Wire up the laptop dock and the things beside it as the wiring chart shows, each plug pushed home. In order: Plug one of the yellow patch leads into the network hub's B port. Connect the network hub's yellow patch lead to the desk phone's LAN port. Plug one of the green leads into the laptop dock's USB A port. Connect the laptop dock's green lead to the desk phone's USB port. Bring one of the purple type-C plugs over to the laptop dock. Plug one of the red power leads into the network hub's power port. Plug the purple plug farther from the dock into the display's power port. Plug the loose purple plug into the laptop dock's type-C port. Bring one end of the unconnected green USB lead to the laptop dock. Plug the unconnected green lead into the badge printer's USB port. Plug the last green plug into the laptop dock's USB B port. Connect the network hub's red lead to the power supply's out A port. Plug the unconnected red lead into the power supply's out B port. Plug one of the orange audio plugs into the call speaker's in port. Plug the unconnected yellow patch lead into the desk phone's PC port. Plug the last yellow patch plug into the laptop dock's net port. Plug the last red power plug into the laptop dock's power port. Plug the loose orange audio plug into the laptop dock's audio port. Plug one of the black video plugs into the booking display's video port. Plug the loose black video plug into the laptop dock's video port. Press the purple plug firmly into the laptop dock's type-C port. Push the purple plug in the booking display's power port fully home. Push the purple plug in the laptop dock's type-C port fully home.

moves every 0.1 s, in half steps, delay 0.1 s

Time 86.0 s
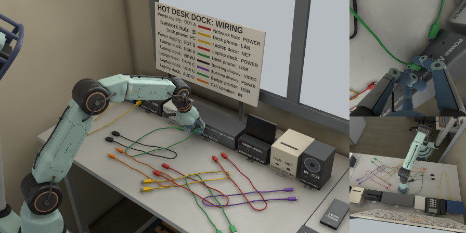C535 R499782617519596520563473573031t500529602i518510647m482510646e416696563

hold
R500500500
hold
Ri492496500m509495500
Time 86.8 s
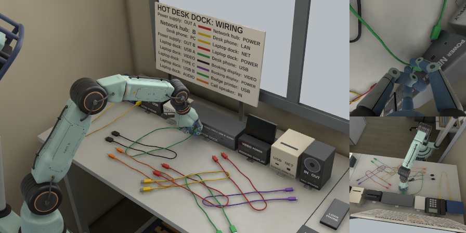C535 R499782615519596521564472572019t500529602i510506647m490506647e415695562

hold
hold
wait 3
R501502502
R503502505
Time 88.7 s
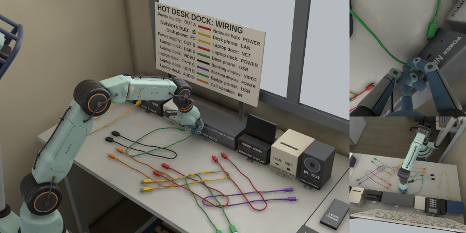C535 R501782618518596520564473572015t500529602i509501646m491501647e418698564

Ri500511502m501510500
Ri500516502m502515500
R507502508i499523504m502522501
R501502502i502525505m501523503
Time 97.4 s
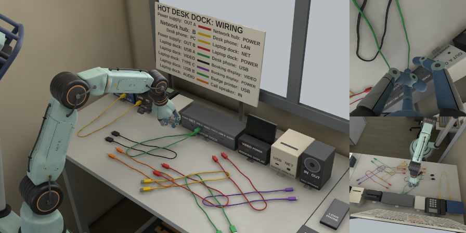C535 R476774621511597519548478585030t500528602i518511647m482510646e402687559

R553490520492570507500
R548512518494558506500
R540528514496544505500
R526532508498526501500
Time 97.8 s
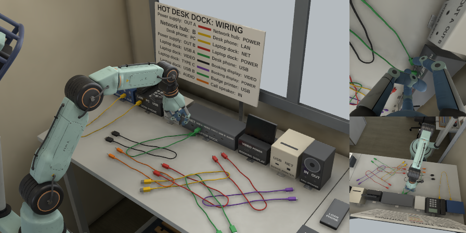C535 R486774625512599508583485554030t500528602i518511647m482510646e411695566

R511526503500510500500
R503514501
hold
hold
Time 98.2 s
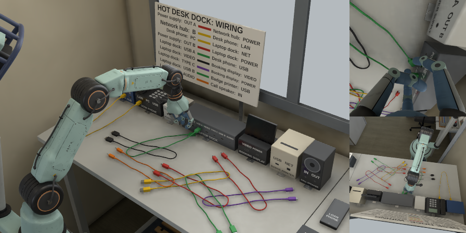C535 R489778626512599506587486547030t500529602i518511647m482510646e415699569

hold
hold
R491498489
R480496477501498497500
R469494463505488493500
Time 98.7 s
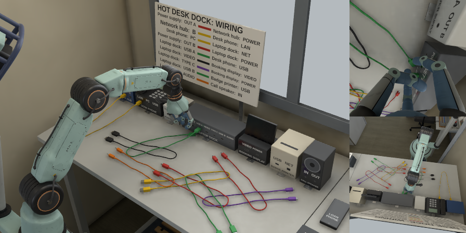C535 R488778625512599506587486547030t500528602i518511647m482510646e414698568

R464500454510478485500
R473520465513474483500
R485538483512474484500
R498536497506484490500
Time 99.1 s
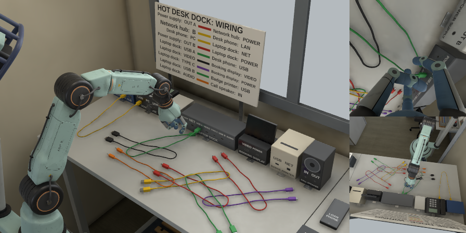C535 R482779617521597516578474557030t500529602i518511646m482510646e404688560

R503524501502494496500
R501512502
hold
hold
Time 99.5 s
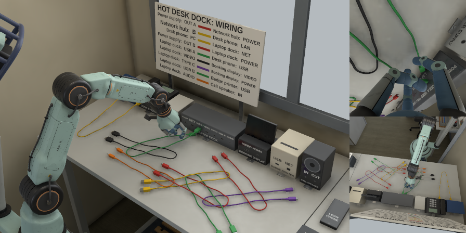C535 R482785617524595520572469562030t500528602i518511646m482510646e403687559

hold
R500502500
R500506500
R500510500
R500510500
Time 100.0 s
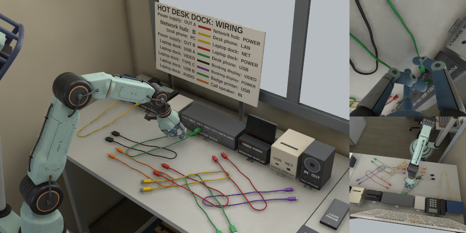C535 R482786617524595520572469562030t500528602i518511646m482510646e404688559

R500510500
R501510502
R501510502
R500510500
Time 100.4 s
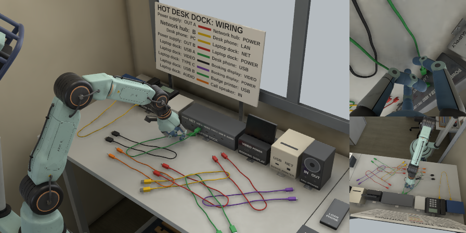C535 R482788617523595520572469562030t500529602i518511646m482510646e404688560

R500512500
R500512500
R500508500
R500500500i501500500m500501500
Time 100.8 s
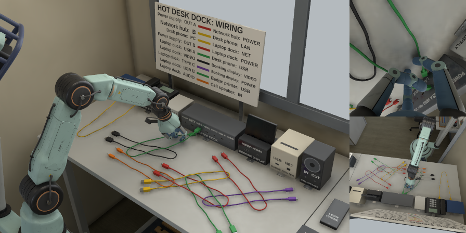C535 R482790617524595520572469562030t500528602i518511646m482510646e405689560

Ri501499501m499501501
hold
hold
Rm500499500
hold
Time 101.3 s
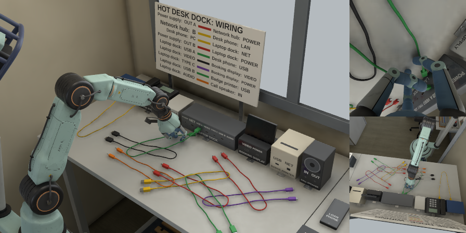C535 R482789617524595520572469562031t500528602i518511647m481511647e405689560

R499502498i501500499
hold
R493500504m501499499
R478500518501500502500
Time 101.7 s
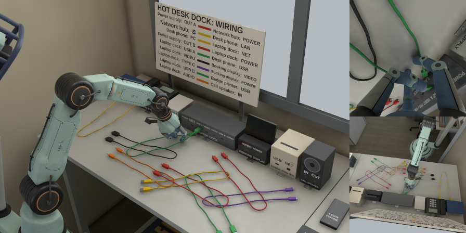C535 R482790617524595520572469562031t500529602i518510646m481511647e405689560

R466500529m501498499
R463500536m500499500
R465500535i500500501m500500501
R464500533m500501501
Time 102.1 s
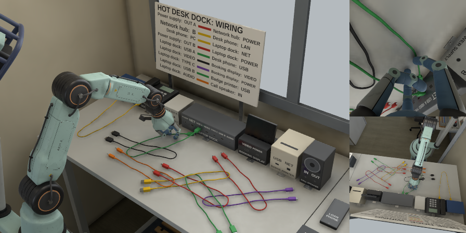C535 R475790623523595520572469562031t500528602i519511646m482510646e403688561

R463500531m500502501
R463500528
R463500528m500501500
R463500528m500500499
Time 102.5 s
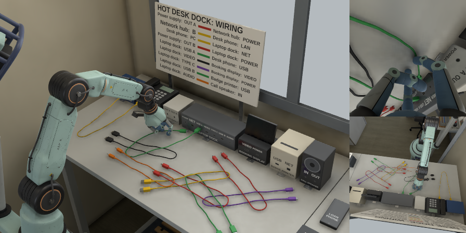C535 R467790630523595520572469562032t500529602i519511647m482512647e400687563

R463500528m500499499
R465500527
R471500522
hold
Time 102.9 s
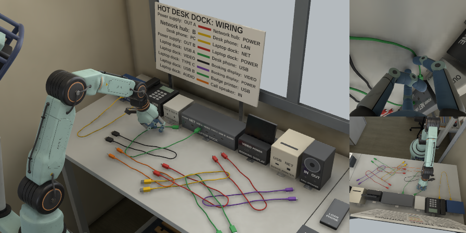C535 R459790636523595520572469562031t500528602i519511647m482511646e398687564

R497500502
hold
hold
R502492499
R508484498500504500500
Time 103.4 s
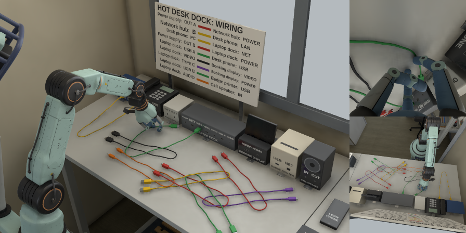C535 R458790636523595520572469562031t500528602i519511647m482511646e397687564

R518476494498518501500
R527474491498528504500
R534478492498530504500
R536488491498524501500
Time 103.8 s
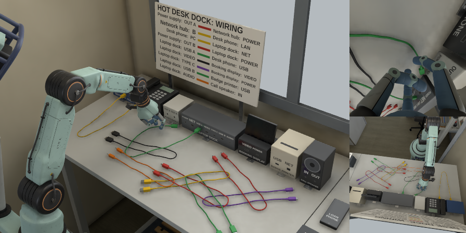C535 R461785635524596517580471553031t500529602i519511647m482511646e398687564

R528494493498514501500
R516498495
R506500499500502500500
hold
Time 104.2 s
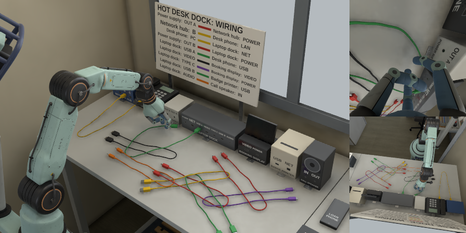C535 R467783634524596513586473544031t500528602i519511647m482511646e400689565

hold
hold
hold
R506496490
R512490477
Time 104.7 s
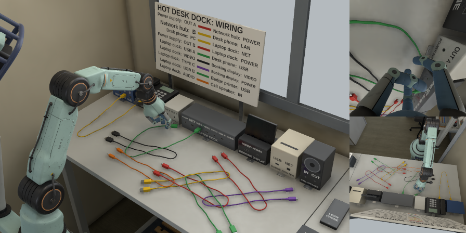C535 R468783633525596513586472543031t500529602i519511647m482511646e400689565

R522486459498498501500
R530482443498498504500
R536482435497498506500
R539488431495498507500
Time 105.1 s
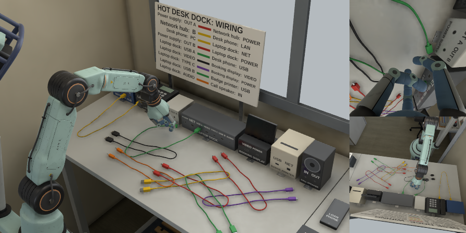C535 R473780623522597512586475544031t500528602i519511647m482511646e400687561

R541502432495498507500
R538516438495498507500
R526534457494498506500
R513546479
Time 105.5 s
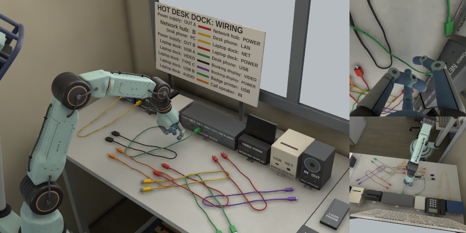C535 R481781609517598510586481547031t500528602i519511647m482511646e403687558

R505540493498500501500
R501526497
R500512500
hold
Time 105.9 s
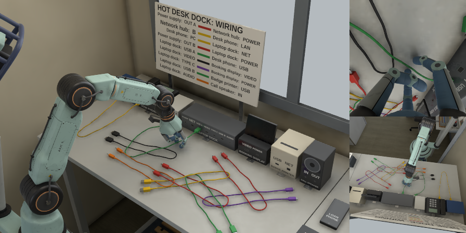C535 R482789607515598508586483547031t500529602i519511647m482511646e406689560

hold
hold
Ri491495500m508495500
Ri488493500m510494500
hold
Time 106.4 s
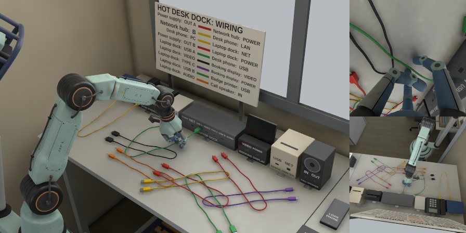C535 R482789607516598508586482547029t500528602i517510647m483510647e407689560

hold
hold
hold
hold
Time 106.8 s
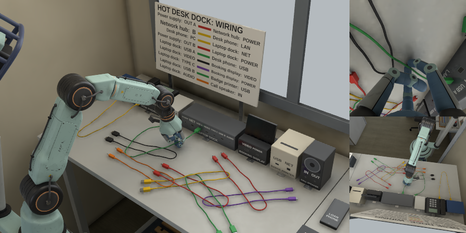C535 R482789607516598508586482547015t500529602i507504647m491505646e406689560

hold
hold
R500494500
R498484501
R497472499
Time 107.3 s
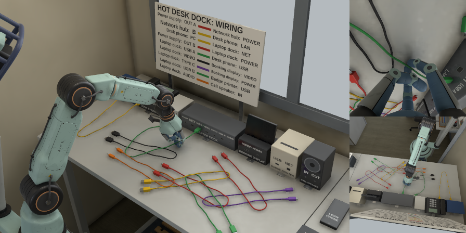C535 R482788607516598508586482547015t500528602i507504647m492505646e406689560

R499462498
R502458499
R502454499
R502454496
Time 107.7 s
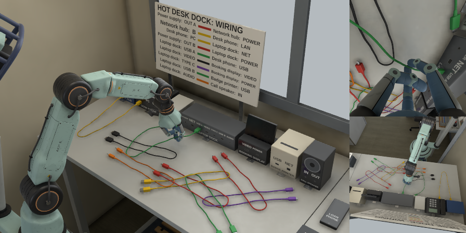C535 R482779607516598508586482547015t500528602i507504647m492505646e404687558

R508458493
R519466484
R526478478
R527500475
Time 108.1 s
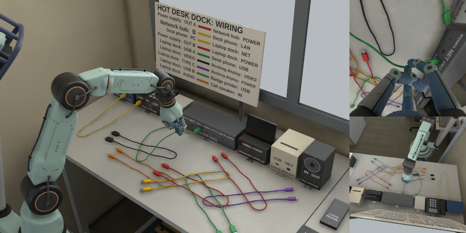C535 R485771605516598508586482547015t500528602i507504647m491505647e403686556

R526518478
R519534484
R513542490
R506544494500500500500
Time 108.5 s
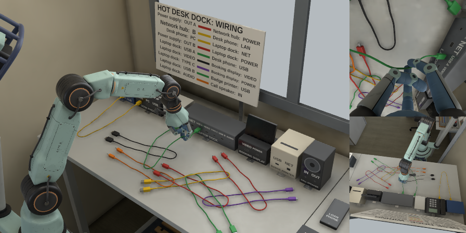C535 R489776600515598508586483547015t500529602i507503647m491505647e406688556

R502546499
R500542500
R500534500
R500524500
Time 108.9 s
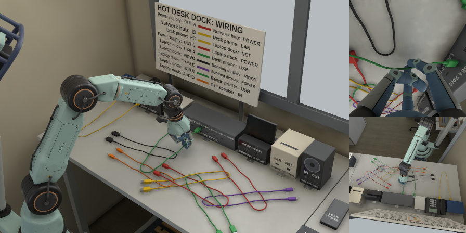C535 R490785600515598508586483547015t500528602i507503647m491505647e409690558

R500514500
R500506500
R500502500
hold
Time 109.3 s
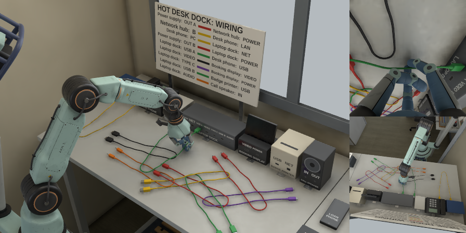C535 R490788600515598508586483547015t500529602i507503647m491505647e410690558

hold
Ri511507499m491506500
hold
hold
Rm496502500
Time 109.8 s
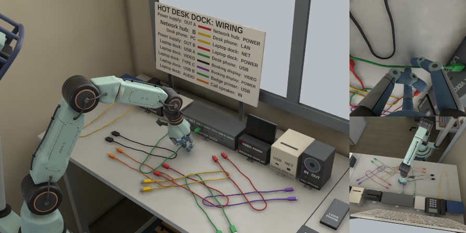C535 R490788600515598508586482547026t500528602i515509646m485509646e410690558

Ri502501501
hold
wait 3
R498482501
R496460505500498500500
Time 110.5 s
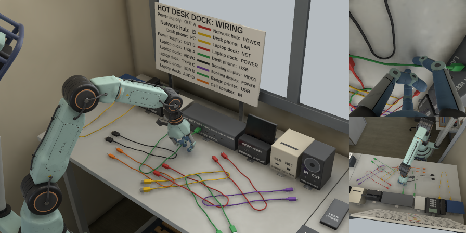C535 R490788600515598508586482547031t500529602i518510647m482511646e410690558

R486438520498496501500
R476424542499492503500
R473428569498482504500
R476448590495472507500
